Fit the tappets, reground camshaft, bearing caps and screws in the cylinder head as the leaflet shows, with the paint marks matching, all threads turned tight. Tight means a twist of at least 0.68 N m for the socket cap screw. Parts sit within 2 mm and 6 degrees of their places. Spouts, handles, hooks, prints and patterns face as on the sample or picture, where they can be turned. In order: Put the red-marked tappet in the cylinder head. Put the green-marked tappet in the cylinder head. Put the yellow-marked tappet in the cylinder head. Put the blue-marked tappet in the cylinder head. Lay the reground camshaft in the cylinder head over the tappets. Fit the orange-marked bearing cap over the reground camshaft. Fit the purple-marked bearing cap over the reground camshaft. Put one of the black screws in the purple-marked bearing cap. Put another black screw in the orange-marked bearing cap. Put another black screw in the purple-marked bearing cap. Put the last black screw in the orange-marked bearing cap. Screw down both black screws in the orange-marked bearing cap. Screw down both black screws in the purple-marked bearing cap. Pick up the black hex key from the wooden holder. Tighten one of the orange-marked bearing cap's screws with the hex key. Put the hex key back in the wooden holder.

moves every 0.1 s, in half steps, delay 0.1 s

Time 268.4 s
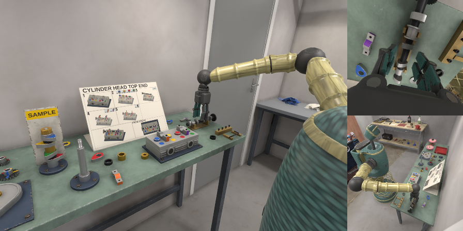C520 R545598510500600500562500421050e652508466

R499524497
R498516499
R498508499
hold
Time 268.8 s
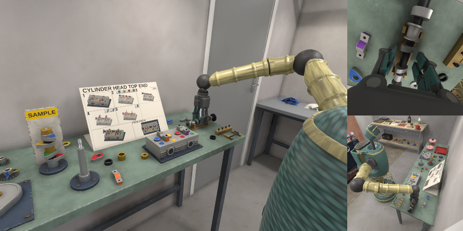C520 R545603510500600500562500421050e651509467

hold
R501498498500500500460
R499498497500500500460
R498500499500500500460
